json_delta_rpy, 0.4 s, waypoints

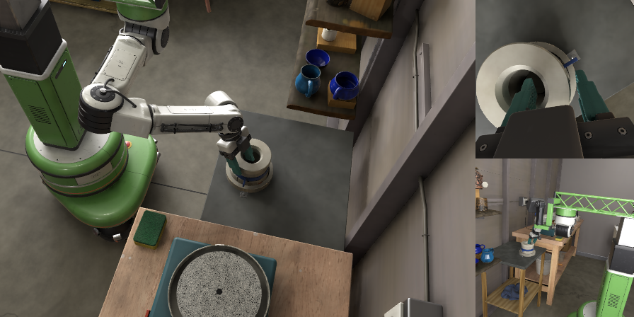R 682 -230 103, 37 -16 -91, -43 -90 -1, 55. Base. Camera 753 -964 1266, -7 54 -84, 98 20 5

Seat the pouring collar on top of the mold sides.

{"arm": {"position": {"x": -11.8, "y": 7.8, "z": 57.7}, "rotation": {"roll": -0.4, "pitch": -0.2, "yaw": 0.0}, "grip": 1.00}, "base": {"forward": 0.2, "left": 0.1, "turn_left": 0.0}}
